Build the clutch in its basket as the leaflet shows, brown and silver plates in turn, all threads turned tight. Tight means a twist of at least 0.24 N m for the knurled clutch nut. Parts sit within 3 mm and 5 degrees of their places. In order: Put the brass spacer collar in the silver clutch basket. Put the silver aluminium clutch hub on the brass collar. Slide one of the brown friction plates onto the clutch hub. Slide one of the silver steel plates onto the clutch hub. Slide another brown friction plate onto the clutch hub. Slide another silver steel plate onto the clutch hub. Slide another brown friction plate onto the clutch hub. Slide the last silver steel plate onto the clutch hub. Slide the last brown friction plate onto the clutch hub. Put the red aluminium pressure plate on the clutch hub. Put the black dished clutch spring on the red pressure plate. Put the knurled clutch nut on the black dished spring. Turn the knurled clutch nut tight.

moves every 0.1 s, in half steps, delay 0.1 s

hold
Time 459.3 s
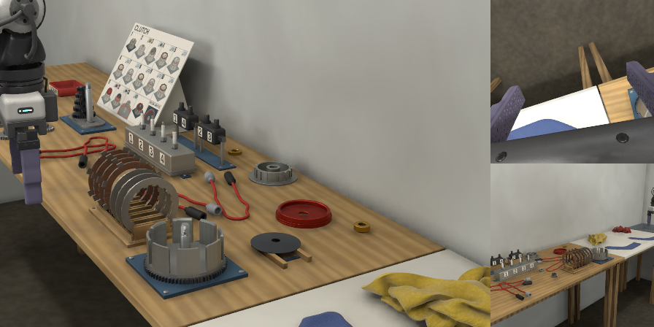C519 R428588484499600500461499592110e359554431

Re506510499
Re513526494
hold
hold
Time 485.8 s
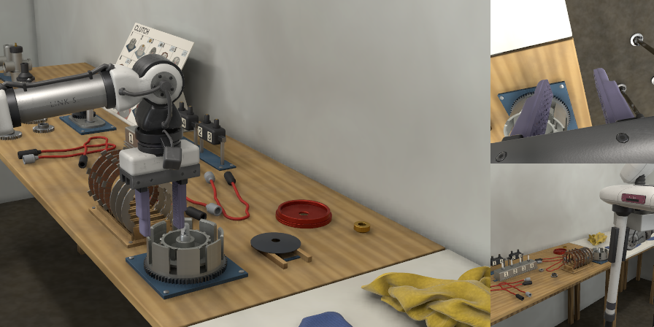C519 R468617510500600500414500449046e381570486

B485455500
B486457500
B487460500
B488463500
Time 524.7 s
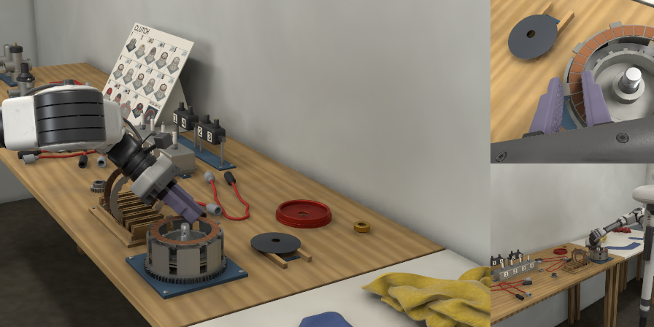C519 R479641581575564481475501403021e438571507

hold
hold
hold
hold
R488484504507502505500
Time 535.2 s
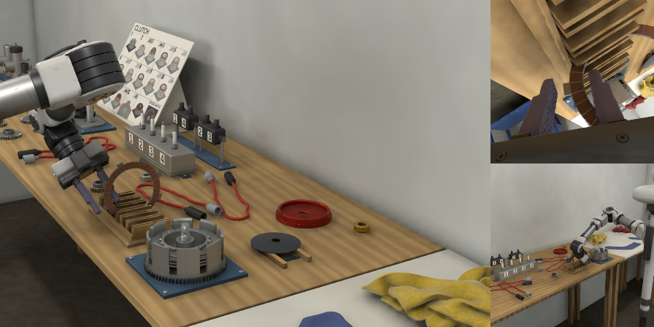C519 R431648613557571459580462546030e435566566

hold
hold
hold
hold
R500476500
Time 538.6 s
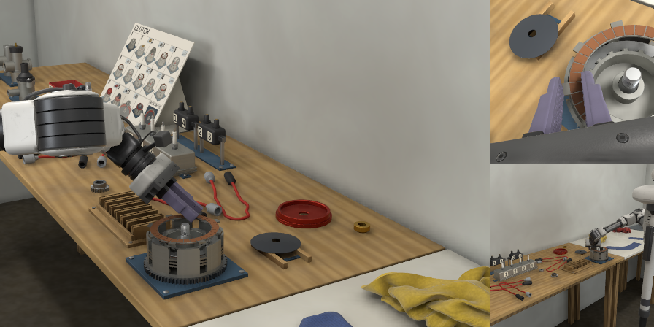C519 R479640581575564482476500403021e438573506

hold
hold
R500500500
hold
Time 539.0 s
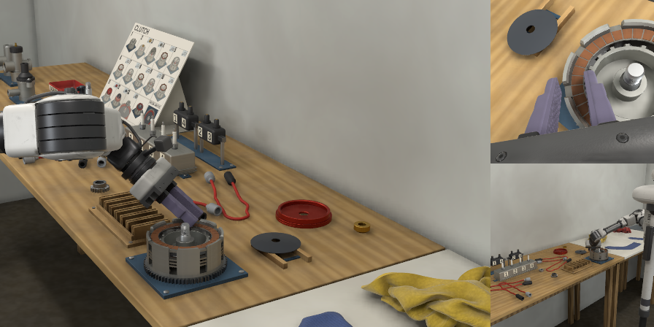C519 R479641581574565482477500403031e438573506

hold
hold
R496470500
R493440501
R494422500
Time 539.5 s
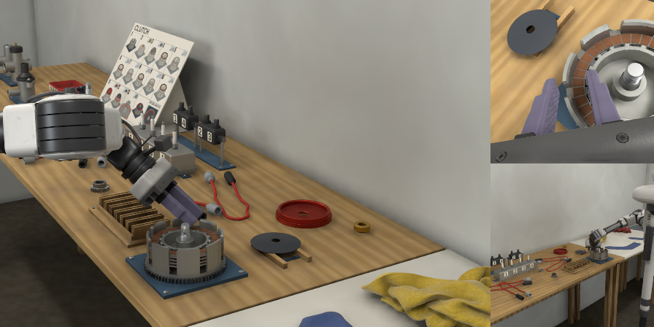C519 R478638581574565483477501403031e438570505

R498430499
R500456500
hold
hold
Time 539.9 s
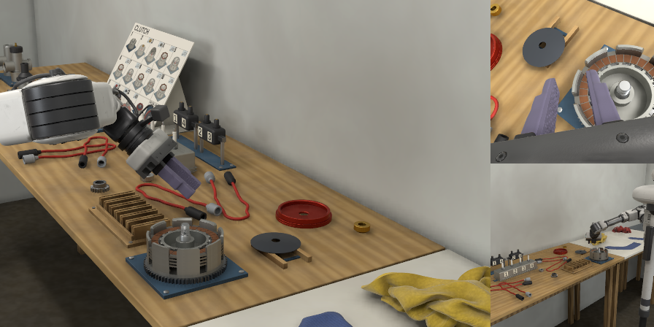C519 R477626581574565483477501403031e436566504

hold
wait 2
R502500501
hold
hold
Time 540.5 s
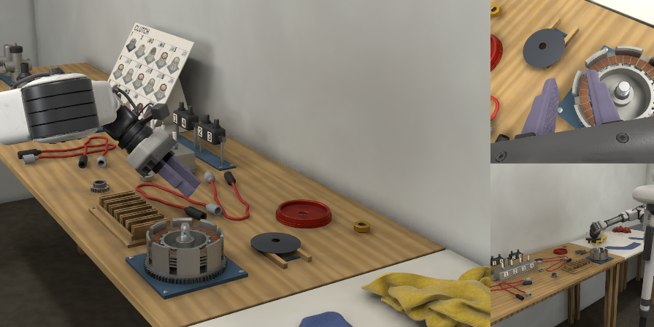C519 R478626581574565483476501403031e436566504

hold
B504500500
B516503500
B532507500
B546510499
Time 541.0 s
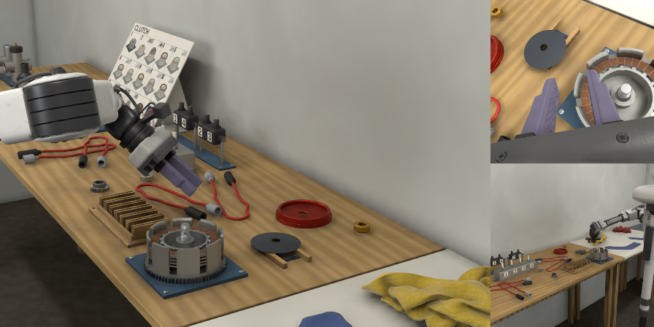C519 R479626582574565483477501403031e438566505

B553511499
B552511499
B544510500
B530507500
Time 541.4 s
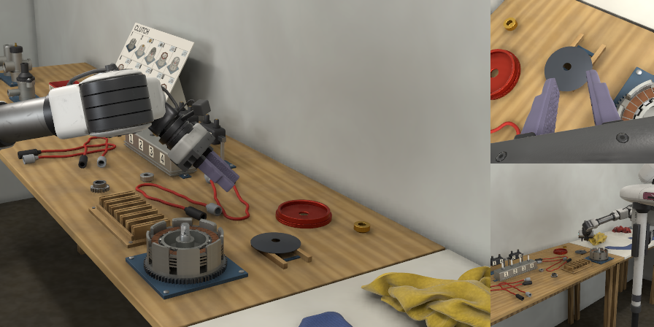C519 R500626591574565482476501403031e460566515

hold
hold
hold
hold
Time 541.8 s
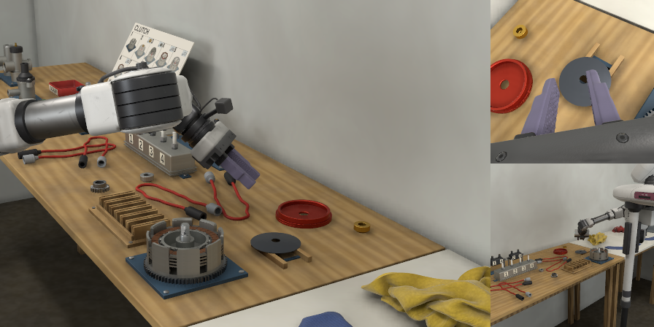C519 R505626593574565482476501403031e463566516

R504504501498500499500
hold
hold
hold
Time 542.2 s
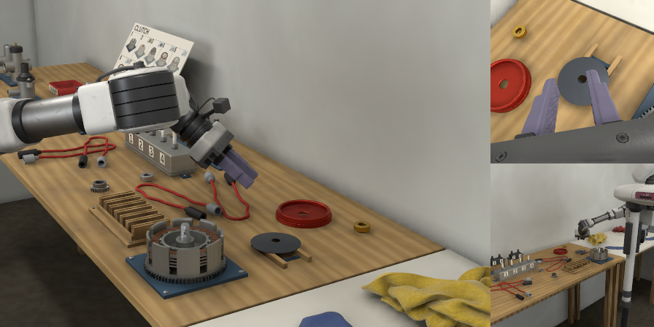C519 R505626593574564482476500403031e463566517

hold
R516510515503500510491
R530522532506500524500
R548538552510500540500
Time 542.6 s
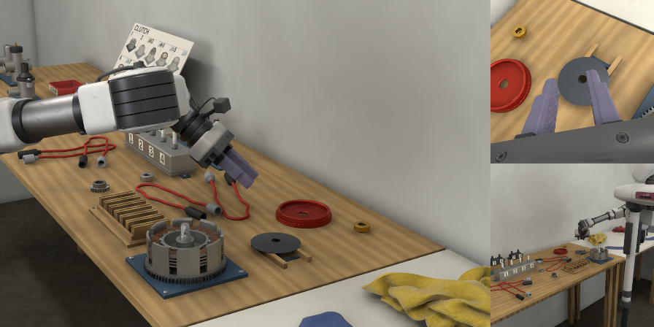C519 R507627595572567482476500403030e464568518

R559546562513500553500
R565548569517500561500
R563546568517500565500
R559542567515500560500
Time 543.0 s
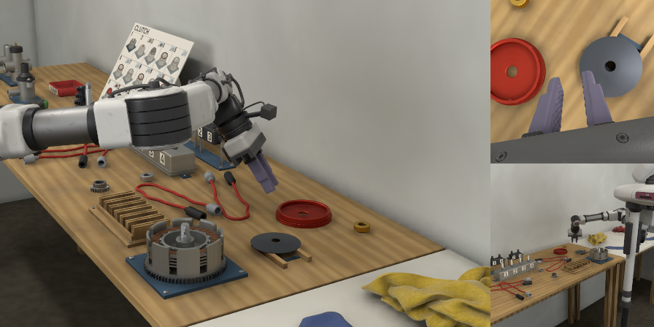C519 R518636608542590489476500403022e469579530

R556538564514500555500
R547532554512500546500
R539528544510500534500
R526518528506500522500
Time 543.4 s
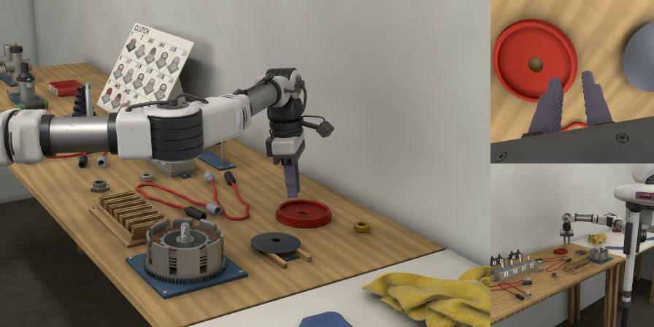C519 R529644619506600498475499403022e471588550

R512508513
hold
hold
hold
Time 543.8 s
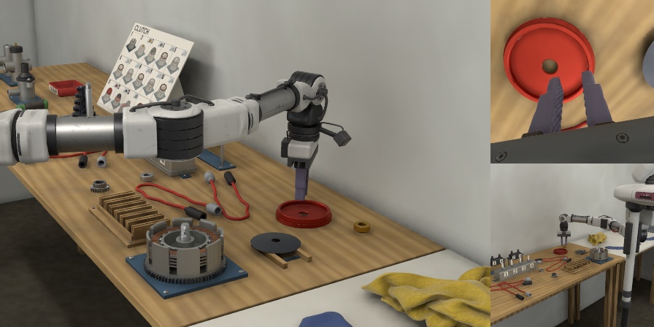C519 R531645622499600500475500403022e471589555

R499518487
R497536475501498498500e503514467
R497546471e503516465
R497542480
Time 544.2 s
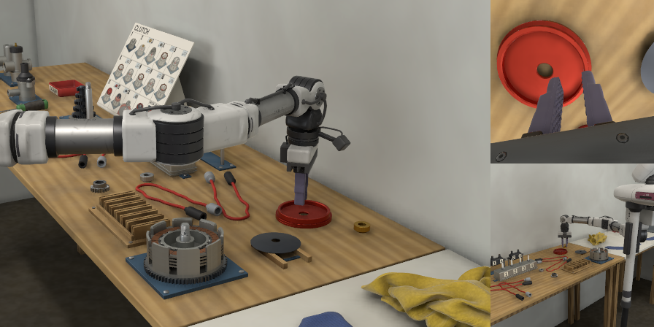C519 R531650619500600500476500403022e471591550

R496540488
R500530496500500500478
R499518497
R501506498
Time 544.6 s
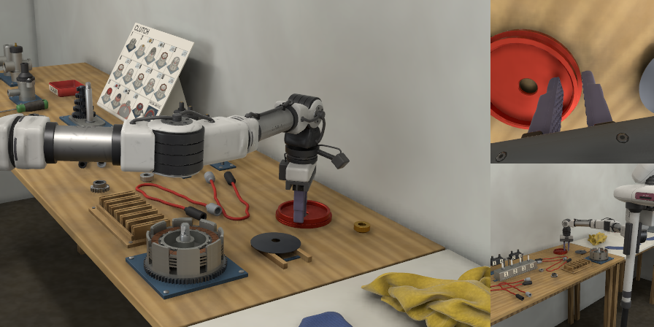C519 R530657617500600500476500403022e471594548

hold
hold
hold
hold
